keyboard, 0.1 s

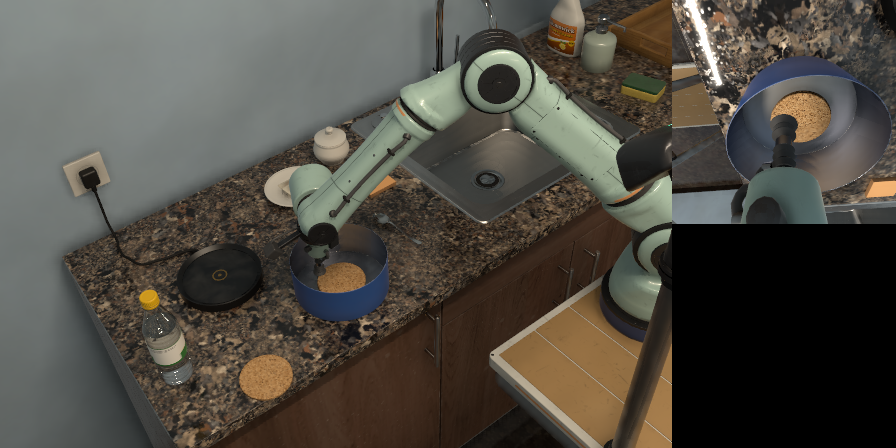R -120 1005 975, -5 100 1, -70 -4 71, 40. Camera 1108, -6 67 74, 100 9 0

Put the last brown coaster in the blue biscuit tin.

> a12 r1 s18
